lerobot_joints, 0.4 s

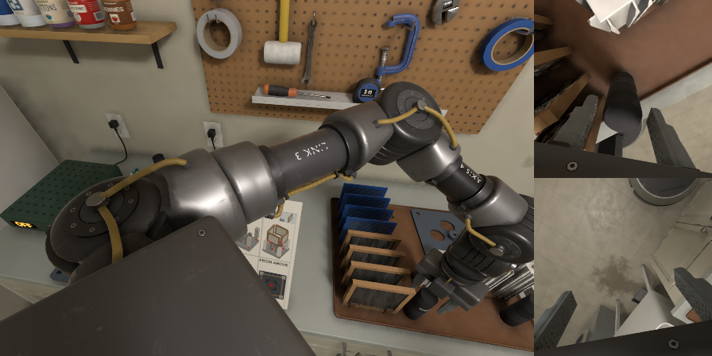R joints 148 62 -128 140 -81 28 161, 342 -391 1237, 0 0 -100, 0 100 0, 110. L joints 95 -2 -121 79 -60 10 -8, 541 34 990, 0 0 -100, 0 -100 0, 56. Torso joints 886. Base. Head 54 43. Camera 99 66 1587, 43 59 -68, 81 -59 0
{"right_j1.pos": 148.0, "right_j2.pos": 61.7, "right_j3.pos": -127.7, "right_j4.pos": 139.7, "right_j5.pos": -81.4, "right_j6.pos": 27.7, "right_j7.pos": 161.3, "right_grip.pos": 100, "left_j1.pos": 94.5, "left_j2.pos": -1.6, "left_j3.pos": -121.4, "left_j4.pos": 78.9, "left_j5.pos": -59.6, "left_j6.pos": 10.2, "left_j7.pos": -8.1, "left_grip.pos": 51, "t1.pos": 885.8, "forward.pos": 0.0, "left.pos": 0.0, "turn_left.pos": 0.0, "pan.pos": 54.1, "tilt.pos": 43.2}

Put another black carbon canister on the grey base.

{"right_j1.pos": 148.0, "right_j2.pos": 61.7, "right_j3.pos": -127.7, "right_j4.pos": 139.6, "right_j5.pos": -81.4, "right_j6.pos": 27.7, "right_j7.pos": 161.2, "right_grip.pos": 100, "left_j1.pos": 94.5, "left_j2.pos": -1.6, "left_j3.pos": -121.5, "left_j4.pos": 78.6, "left_j5.pos": -59.7, "left_j6.pos": 10.3, "left_j7.pos": -8.2, "left_grip.pos": 26, "t1.pos": 885.7, "forward.pos": 0.0, "left.pos": 0.0, "turn_left.pos": 0.0, "pan.pos": 54.0, "tilt.pos": 43.2}
